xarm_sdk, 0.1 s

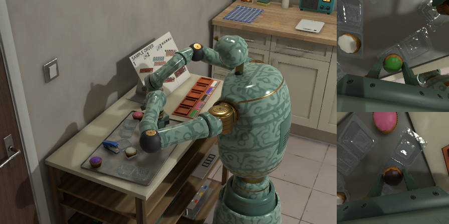R 498 83 66, 1 0 -100, -24 -97 0, 51. L 406 228 68, 0 0 -100, -53 -85 0, 51. Base. Camera -431 1733 1275, 39 -76 -53, -89 -45 -1
right.set_servo_cartesian([497.8, 82.5, 66.4, -179.9, -0.3, -13.9])
right.set_gripper_position(391)
left.set_servo_cartesian([406.0, 228.1, 67.6, 179.9, -0.4, -31.9])
left.set_gripper_position(395)
base.move(0.0, 0.0, 0.0)

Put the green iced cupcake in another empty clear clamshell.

right.set_servo_cartesian([496.2, 82.7, 50.8, -179.9, -0.2, -13.4])
right.set_gripper_position(387)
left.set_servo_cartesian([404.9, 225.1, 51.1, 179.9, -0.4, -31.9])
left.set_gripper_position(392)
